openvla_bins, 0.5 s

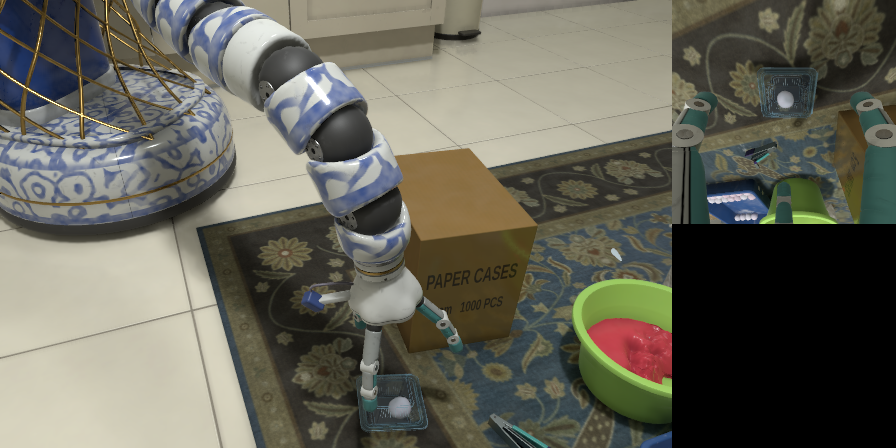R 79 174 720, 18 82 55, 46 -56 69, 142, tips 0 -82 147, 71 41 147, -71 41 147. Camera 693, 0 -82 -58

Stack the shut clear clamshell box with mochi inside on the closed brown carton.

128 151 144 128 128 128 255 128 128 128 128 128 128 128 128 128
